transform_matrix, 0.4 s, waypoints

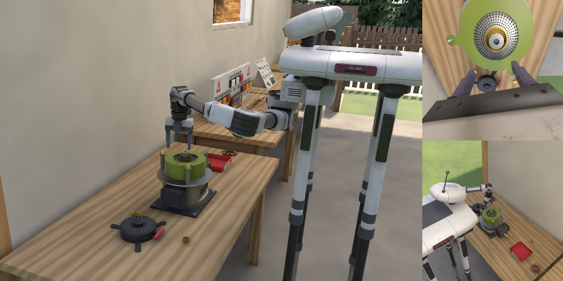R 631 187 281, 1 1 -100, -98 -21 -1, 79. Base. Camera -17 1576 850, 32 -89 -33, -94 -35 3
matrix: 0.210 -0.978 0.010 0.631 -0.978 -0.210 0.011 0.187 -0.009 -0.012 -1.000 0.281; gripper: 0.079
base: 0.000 0.000 0.000

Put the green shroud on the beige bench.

matrix: 0.015 -1.000 0.004 0.623 -1.000 -0.015 0.006 0.137 -0.005 -0.004 -1.000 0.247
